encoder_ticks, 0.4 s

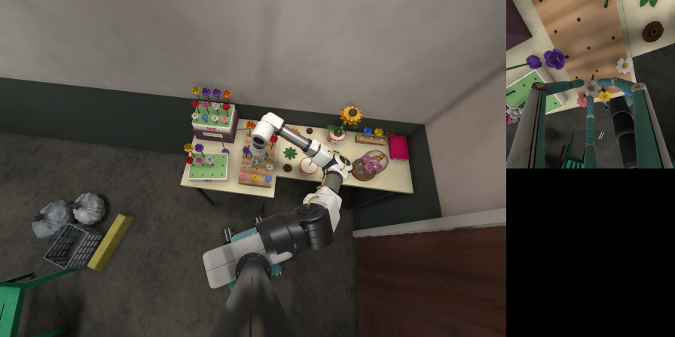R joints 36 47 -38 112 -117 102 33, 433 -181 160, 3 10 -99, -98 -20 -5, 33, tips 0 -22 199, 20 11 199, -21 12 199. Torso joints 477. Base. Camera 28 -30 1176, 34 -12 -93, -34 -94 0
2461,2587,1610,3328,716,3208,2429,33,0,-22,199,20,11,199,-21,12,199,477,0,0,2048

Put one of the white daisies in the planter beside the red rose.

2640,2459,1440,3258,744,3216,2504,18,0,-13,196,5,6,195,-7,4,194,477,0,0,2048
